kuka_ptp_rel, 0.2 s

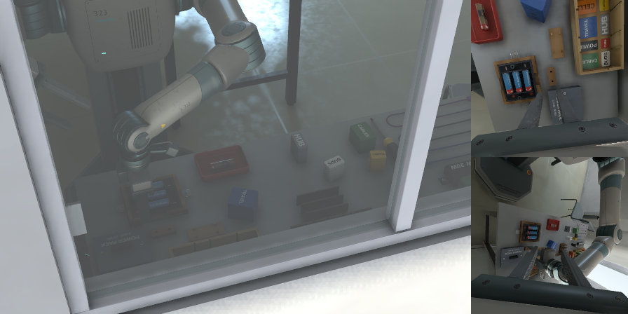R joints 101 55 -70 101 -50 80 -126, 554 -181 329, 0 71 -71, -1 71 71, 60. L joints 103 2 -104 70 108 -82 -24, 658 -72 83, -1 0 -100, 100 0 -1, 36. Torso joints 598. Base. Camera 1875 -185 1446, -68 19 -70, 28 96 -1

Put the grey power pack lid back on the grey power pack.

R: PTP_REL {A1 -0.04, A2 0.00, A3 0.03, A4 -0.02, A5 0.12, A6 -0.10, A7 0.10}
L: PTP_REL {A1 -1.75, A2 -5.55, A3 0.67, A4 -10.67, A5 -0.16, A6 -1.90, A7 -4.54}
